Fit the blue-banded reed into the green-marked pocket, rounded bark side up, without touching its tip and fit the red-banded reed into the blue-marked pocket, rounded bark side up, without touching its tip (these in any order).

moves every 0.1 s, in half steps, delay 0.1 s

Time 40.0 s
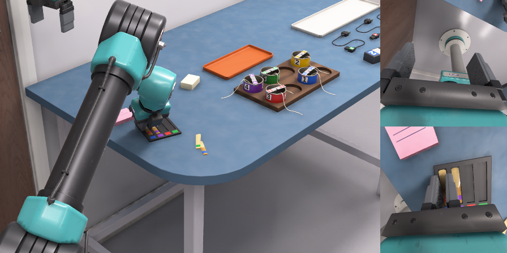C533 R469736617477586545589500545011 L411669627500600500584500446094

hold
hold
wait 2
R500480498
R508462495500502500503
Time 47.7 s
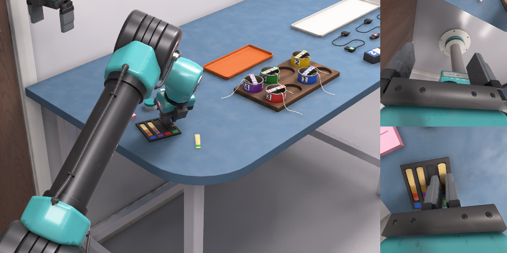C533 R485733622477587544589500546010 L411669627500600500584500446094

R500504500
R500506500
R500508500
R500508500
R500508500
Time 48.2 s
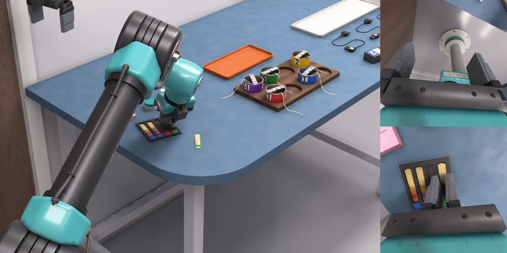C533 R485735622477587544589500546010 L412669627500600500584500446094

R500506500
hold
hold
hold
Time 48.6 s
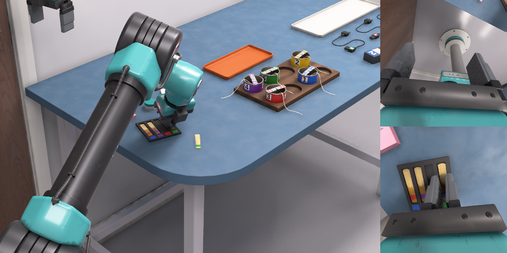C533 R485736622477587544589500546010 L411669627500600500584500446094

hold
R498500500
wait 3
R500500500500500500507
hold
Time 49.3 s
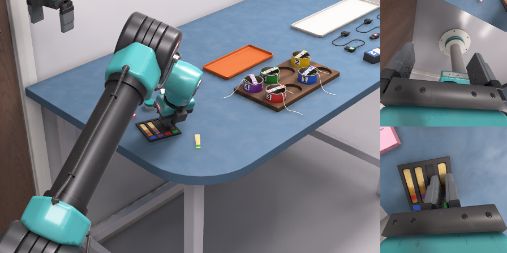C533 R484736622477587544589500546010 L411669627500600500584500446094

hold
hold
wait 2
R500482500
R500462500500500500507
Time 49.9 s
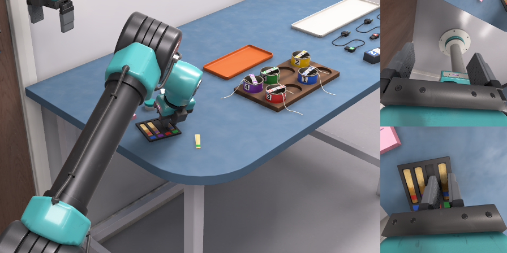C533 R484736622477587544589500546017 L411669627500600500584500446094

R502446494
R503444486500500500519
R505448478
R506460470500498500517
